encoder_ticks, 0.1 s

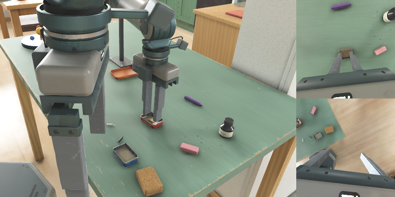R joints 110 61 -98 98 -79 98 -143, 584 -426 207, 0 0 -100, 0 -100 0, 128. L joints 86 2 -91 65 -93 88 -75, 684 -66 31, 0 0 -100, 67 -75 0, 33. Torso joints 604. Camera 652 -690 471, 3 85 -53, 100 0 4
3296,2740,937,3160,1145,3164,420,128,3026,2068,1018,2782,985,3045,1192,33,604

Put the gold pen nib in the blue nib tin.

3296,2741,937,3160,1145,3164,420,128,3016,2067,1015,2775,978,3036,1255,33,604
